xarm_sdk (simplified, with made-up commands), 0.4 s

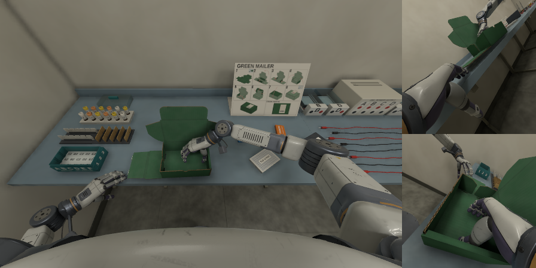R 443 33 26, -23 16 -96, 1 99 16, 71, tips 15 3 124, 21 89 125, 4 89 125, -13 90 122, -27 91 109. L 331 383 -23, 47 -40 -79, -57 54 -62, 96, tips 15 12 123, 22 -106 124, 4 -106 125, -13 -107 122, -27 -102 103. Base. Head 0 52. Camera 124 0 636, 62 0 -79, 0 -100 0
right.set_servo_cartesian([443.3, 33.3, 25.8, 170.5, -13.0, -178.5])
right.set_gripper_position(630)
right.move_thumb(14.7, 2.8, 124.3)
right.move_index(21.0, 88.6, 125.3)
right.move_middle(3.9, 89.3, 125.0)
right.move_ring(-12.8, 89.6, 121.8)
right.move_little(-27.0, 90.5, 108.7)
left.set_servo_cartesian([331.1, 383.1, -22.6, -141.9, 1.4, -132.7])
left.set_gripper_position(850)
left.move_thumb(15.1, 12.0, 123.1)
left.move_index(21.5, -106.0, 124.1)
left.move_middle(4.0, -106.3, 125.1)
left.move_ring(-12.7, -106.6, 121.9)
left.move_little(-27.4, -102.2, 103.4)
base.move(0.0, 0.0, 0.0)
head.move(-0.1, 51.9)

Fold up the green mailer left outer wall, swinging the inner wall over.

right.set_servo_cartesian([442.0, 32.3, 21.2, 169.4, -13.5, -178.2])
right.set_gripper_position(572)
right.move_thumb(16.8, 9.9, 124.3)
right.move_index(20.8, 88.4, 125.4)
right.move_middle(3.8, 89.3, 125.0)
right.move_ring(-12.9, 89.6, 121.8)
right.move_little(-27.3, 91.9, 108.2)
left.set_servo_cartesian([335.4, 377.2, -24.0, -140.6, -0.8, -134.7])
left.move_thumb(15.1, 11.3, 123.0)
left.move_index(21.4, -106.0, 124.3)
left.move_middle(3.7, -106.5, 125.3)
left.move_ring(-12.6, -106.2, 121.9)
left.move_little(-27.8, -104.0, 102.1)
head.move(-0.2, 51.9)
